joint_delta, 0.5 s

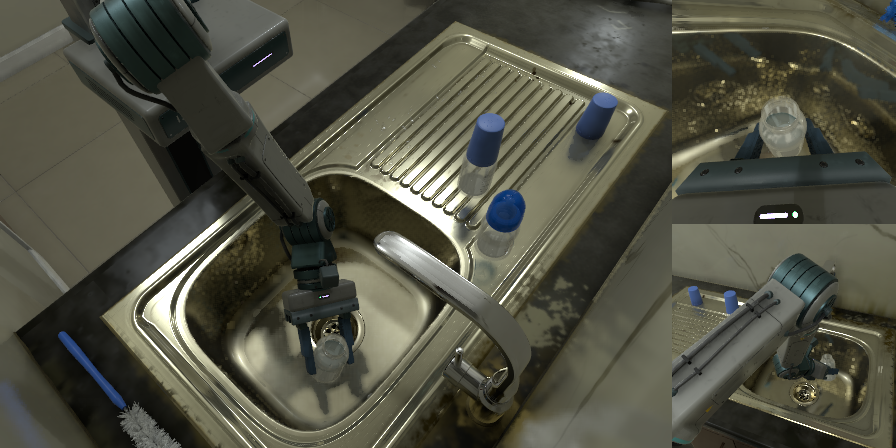R joints 26 69 18 105 32 -56 139, 645 -198 769, 63 -52 -58, -45 -85 27, 54. Torso joints 574. Camera 849 -334 1516, -41 37 -83, 74 67 -7

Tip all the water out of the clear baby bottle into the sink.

R361434372532571540170494
